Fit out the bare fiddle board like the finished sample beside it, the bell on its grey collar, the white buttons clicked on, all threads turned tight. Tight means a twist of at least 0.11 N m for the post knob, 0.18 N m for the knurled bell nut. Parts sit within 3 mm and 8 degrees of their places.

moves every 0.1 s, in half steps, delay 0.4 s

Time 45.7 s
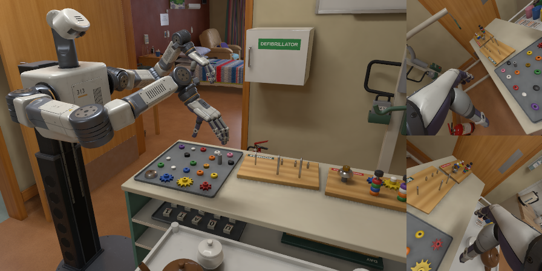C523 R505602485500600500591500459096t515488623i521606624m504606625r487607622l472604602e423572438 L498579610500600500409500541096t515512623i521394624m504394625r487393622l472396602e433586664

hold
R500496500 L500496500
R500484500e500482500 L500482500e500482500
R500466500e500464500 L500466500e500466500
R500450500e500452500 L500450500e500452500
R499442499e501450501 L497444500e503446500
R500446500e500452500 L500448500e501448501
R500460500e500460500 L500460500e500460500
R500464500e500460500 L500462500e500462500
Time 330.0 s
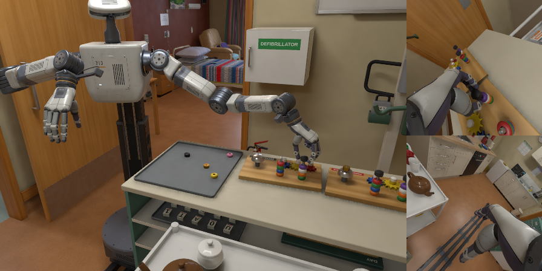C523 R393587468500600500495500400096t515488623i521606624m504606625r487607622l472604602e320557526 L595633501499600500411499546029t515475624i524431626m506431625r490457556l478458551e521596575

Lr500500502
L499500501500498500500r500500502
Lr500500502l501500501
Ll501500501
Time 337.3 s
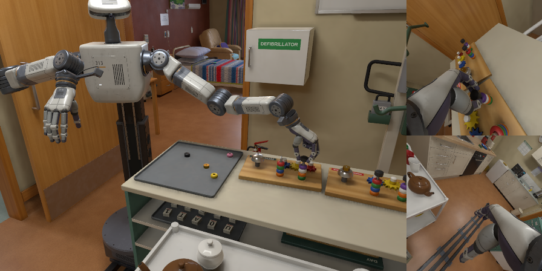C523 R393587468500600500495500400096t515488623i521606624m504606625r487607622l472604602e320557526 L595633500500600501411500545020t516471624i524437626m506435625r490459559l479460553e519597572

L503496503497532500500
hold
hold
hold
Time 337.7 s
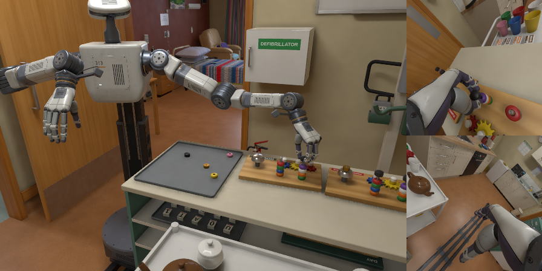C523 R393587468500600500495500400096t515488623i521606624m504606625r487607622l472604602e320557526 L595633500500600500459499591020t516471624i524438626m506435625r490458556l478459551e524590575

L501498501500494500500t499492498i499504499m500504499
L500498500500484500500t500498500i500501500m500501500
L500498500501454499500t500502500i500498500m500498500
L500498500500424500500t500504500i500496500m500496500e485548522
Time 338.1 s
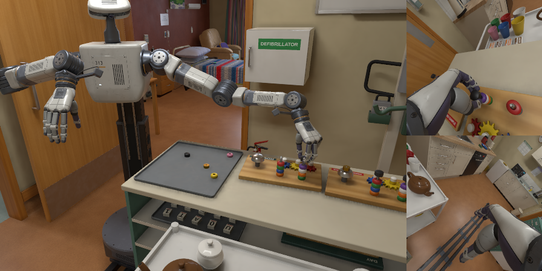C523 R393587467500600500495500400096t515488623i521606624m504606625r487607622l472604602e320557526 L595633501500600500466500594020t516471624i525438626m506435625r490458556l478459551e525587573

L499500499500406500500t501504500i500496500m500496500
L499502499500400500500t500502500
L499502499501402501500
L500502497500400500500i500497500r500502502l500501502
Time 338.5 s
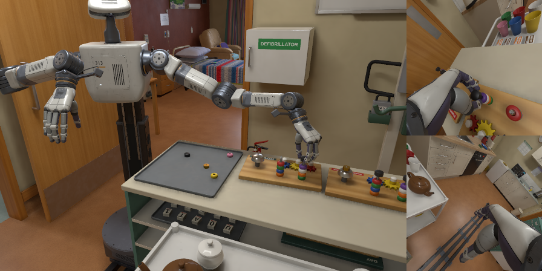C523 R393587468500600500495500400096t515488623i521606624m504606625r487607622l472604602e320557526 L595632501500600500447500585023t515473625i525436626m507434626r490458556l478459551e524590576

L500500497500400500500i499498500r500502506l500501503
L497500497503404500500l501503504
L499498499503436500500l501501505
L499498499503472500500r500500502
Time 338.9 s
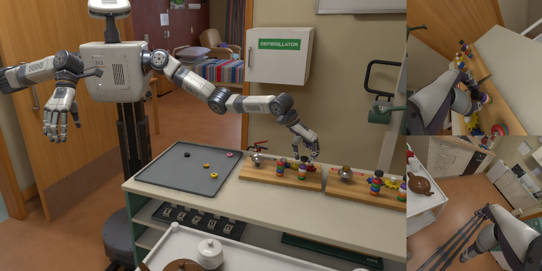C523 R393587468500600500495500400096t515488623i521606624m504606625r487607622l472604602e320557526 L595632501499600500405499532029t516476624i525433626m507431626r490458556l478459551e520596574

Lr500500502
Lr500500502l500500502
Lr500500502
Lt499495500i500507500m500506500r500500503l500500502
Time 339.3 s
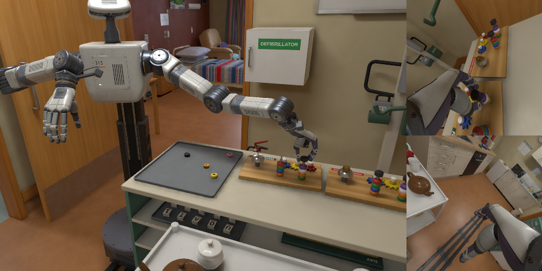C523 R393587467500600500495500400096t515488623i521606624m504606625r487607622l472604602e320557526 L595632500500600500402500478030t516475624i524431626m507430626r490460562l479461556e516589558

Lr500500502
Lt500495500i500507499m500506499
Lt500495500i500502499m500500499
Lt500496499i499505499m499504499l500500499
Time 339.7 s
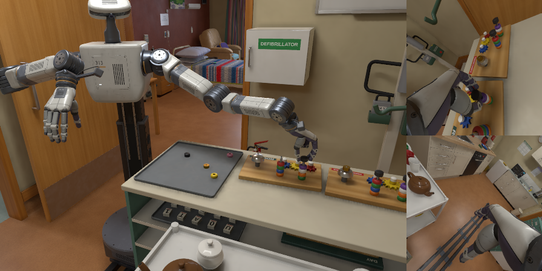C523 R393587468500600500495500400096t515488623i521606624m504606625r487607622l472604602e320557526 L595632500500600500403500477030t516475624i524431626m507431626r490460564l478461559e515588557

Lt501491497i499508498m499506498r500500497l501500498
Lt501487496i498510497m499509497l501500497
Lm500508497r500500497
Lr500500497l501500497
L497500500r500500497
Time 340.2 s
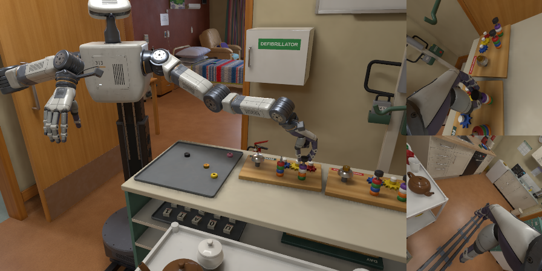C523 R393587468500600500495500400096t515488623i521606624m504606625r487607622l472604602e320557526 L595632500500600500403500477022t515471625i524435626m506434626r490460566l478461559e515588557

L497500500499520501500r500500497l500500498
L499502501499558501500r500500497l500500498
L499502501499588501500
L497502503499600499500r500499497l500499498
L499502501499604499500
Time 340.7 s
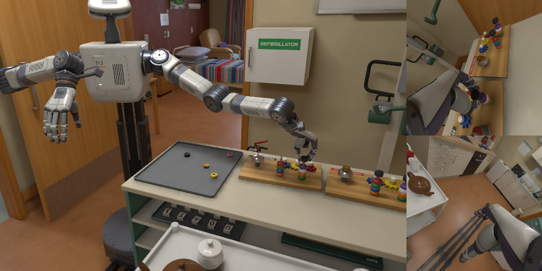C523 R393587468500600500495500400096t515488623i521606624m504606625r487607622l472604602e320557526 L595632500500600500402500478020t515470624i524436626m506435626r490460561l479461555e515588557

L499502501500604500500
L500502500499602501500r499499499l500499498
L500502500499598501500
L500502500497584500500
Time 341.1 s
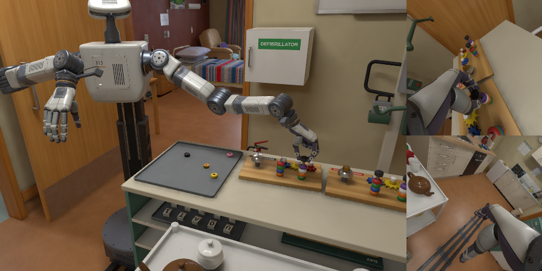C523 R393587468500600500495500400096t515488623i521606624m504606625r487607622l472604602e320557526 L595632500500600500407500537020t515470624i524436626m506435625r491460558l479460553e519596571

L500502500499552499500m500506498r500498499
hold
hold
hold
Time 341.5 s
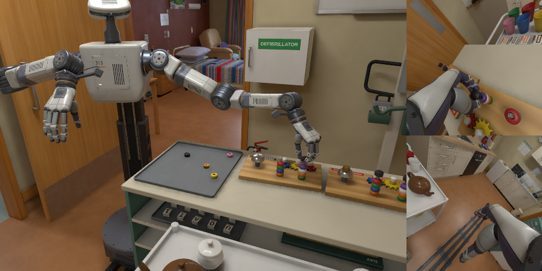C523 R393587468500600500495500400096t515488623i521606624m504606625r487607622l472604602e320557526 L595632501499600500452499588020t515471624i524436626m506436625r490459557l478459551e524592576

L500502500500494500500t501491498i499506499m500504499
L499502499500484500500t500497500i500502500m500501500
L499502499501454501500t500501500i500499500m500499500
L500504500501424501500t500503500i500496500m500497500e484548520
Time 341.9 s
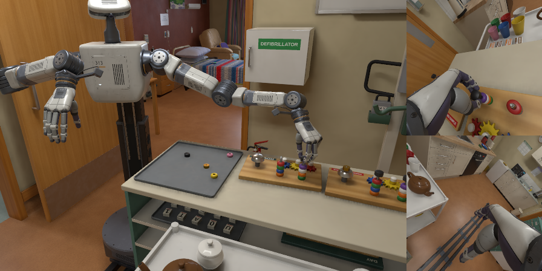C523 R393587468500600500495500400096t515488623i521606624m504606625r487607622l472604602e320557526 L595632501500600500466500594020t515471624i524436626m506436625r490457556l478459551e525587573

L500504500500406500500t501504500i500496500m500496500
L500500500500400500500i500497500
L500498497501400499500t501501500
L500498497501400499500i500498500r500501502l500501501
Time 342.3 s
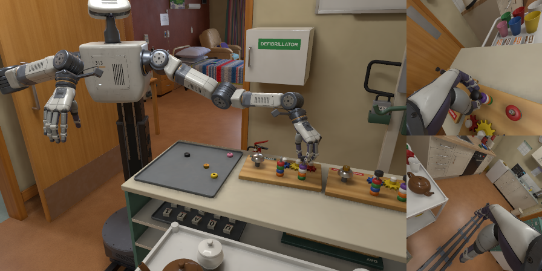C523 R393587468500600500495500400096t515488623i521606624m504606625r487607622l472604602e320557526 L595632501499600501447499585023t514473625i524435626m506434626r490457556l478459551e524590575

L500498497501400499500l501502502
L500498497501404499500i500499500r500502506l500502505
L499498499501436499500r500501504
L500496500501472499500
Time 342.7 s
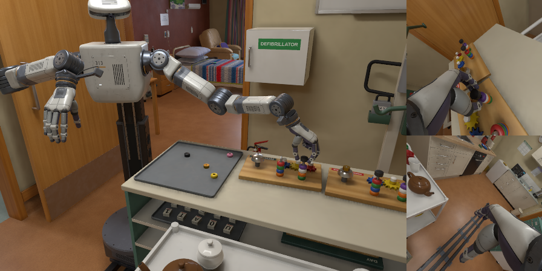C523 R393587468500600500495500400096t515488623i521606624m504606625r487607622l472604602e320557526 L595633501499600500405499531029t515475625i524432626m506431626r490457556l478459551e520596573

Lm500501499r500500502l501500502
hold
Lr500500502l501500502
Lr500500502l500500502
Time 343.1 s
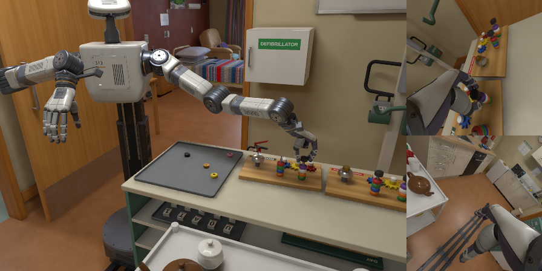C523 R393587467500600500495500400096t515488623i521606624m504606625r487607622l472604602e320557526 L595633500500600500402500478030t515475624i524430626m506430626r490459561l478461555e515590558

Lt500495500i500507499m500504500r500501503l500500503
Ll500500502
Lt500495500i500507500m500499500
Lt500495500i499500500
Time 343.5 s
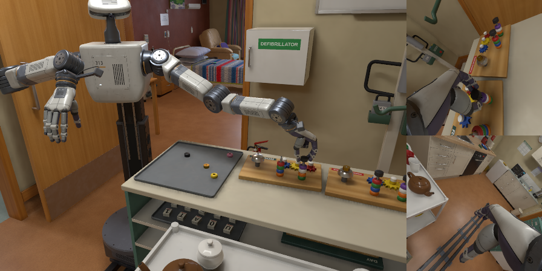C523 R393587468500600500495500400096t515488623i521606624m504606625r487607622l472604602e320557526 L595632500500600500403500477029t515475624i524430626m506431625r490459563l479461557e515589557

Lt500496499i499502499m500503499
Lt501492498i499505498m500506499r500500498l500500498
Lt500496498i499505498m500505499r500500497l501500497
L501500501t500496499i499506499
